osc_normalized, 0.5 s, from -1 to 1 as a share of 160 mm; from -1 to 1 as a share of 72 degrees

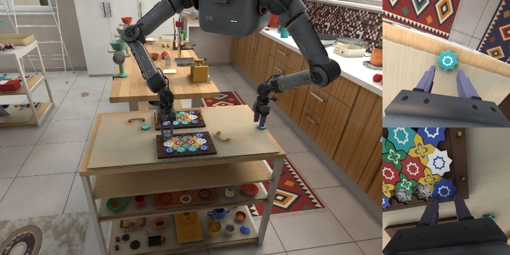R 328 -155 55, 0 0 -100, 70 -71 0, 39. L -69 201 51, 0 0 -100, 62 79 0, 52. Base. Camera 1217 621 785, -70 -49 -51, -58 81 2

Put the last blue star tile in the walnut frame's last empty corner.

[-0.003, -0.007, -0.104, -0.002, -0.006, -0.007, -0.15, -0.002, 0.000, -0.123, 0.000, 0.000, 0.008, 0.27, 0.000, 0.000, 0.000]
